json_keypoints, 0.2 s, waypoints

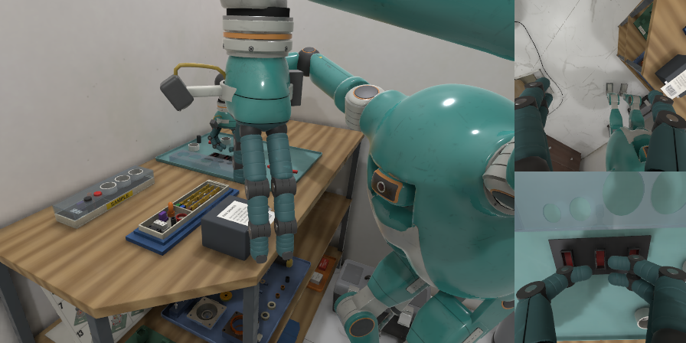R 437 -513 38, 0 0 -100, 77 -64 0, 19, tips 0 -19 130, 12 17 131, -12 17 131. L 522 263 288, 0 0 -100, 0 -100 0, 126, tips 0 75 145, 12 -74 147, -12 -74 147. Base. Camera 593 555 462, -22 -88 -42, -97 23 3
{"right": {"points": [436.9, -512.2, 158.4, 422.2, -500.4, 38.3, 451.9, -525.1, 38.5], "thumb": [0.0, -18.7, 129.9], "index": [11.5, 17.1, 131.1], "middle": [-11.5, 17.0, 131.0]}, "left": {"points": [522.2, 263.3, 408.3, 522.3, 190.2, 288.3, 522.1, 336.3, 288.3], "thumb": [0.0, 75.1, 145.4], "index": [11.5, -74.1, 146.5], "middle": [-11.5, -74.1, 146.5]}, "base": [0.0, 0.0, 0.000]}

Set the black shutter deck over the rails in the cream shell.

{"right": {"points": [438.1, -510.9, 149.4, 422.8, -499.1, 29.4, 452.7, -524.0, 29.4], "thumb": [0.0, -18.4, 129.7], "index": [11.5, 17.2, 131.0], "middle": [-11.5, 17.1, 130.9]}, "left": {"points": [522.2, 263.2, 408.2, 522.3, 190.1, 288.3, 522.2, 336.2, 288.2]}, "base": [-0.1, 0.1, 0.000]}
